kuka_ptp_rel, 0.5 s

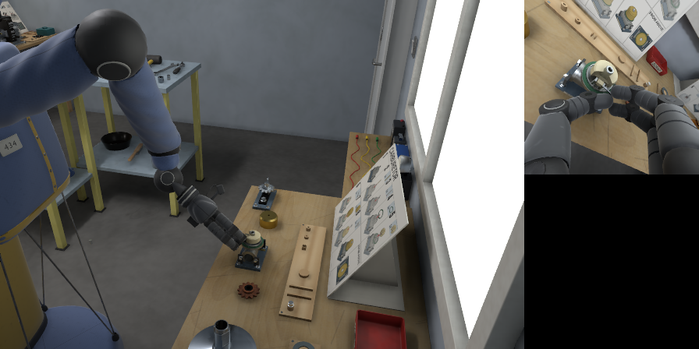R joints 119 3 -136 123 -72 -40 -90, 777 -61 70, 78 -17 -60, 24 -81 54, 0, tips 0 -9 158, 15 8 159, -15 6 159. Torso joints 603. Base. Camera 943 -959 810, -11 86 -50, 99 14 2

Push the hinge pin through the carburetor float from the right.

PTP_REL {A1 -0.04, A2 -0.23, A3 0.19, A4 -0.26, A5 -0.08, A6 0.23, A7 0.00}
